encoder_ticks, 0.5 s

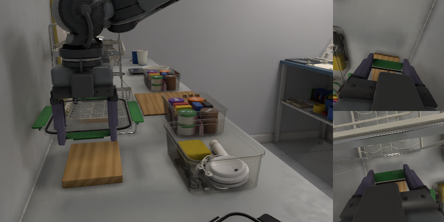R joints 50 -8 -28 25 10 -82 104, 641 -168 129, -1 -35 -94, -100 1 0, 77. L joints 53 -15 0 20 31 -72 72, 645 107 129, 0 0 -100, 100 -1 0, 77. Torso joints 697. Base. Camera 615 625 324, -20 -93 -29, -98 21 0
2622,1962,1725,2329,2164,1118,3227,77,2654,1875,2052,2273,2397,1234,2869,77,697,0,0,2048

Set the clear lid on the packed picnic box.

2445,2035,1619,2669,2350,961,3129,71,2454,1888,1933,2608,2727,1093,2580,71,697,0,0,2048
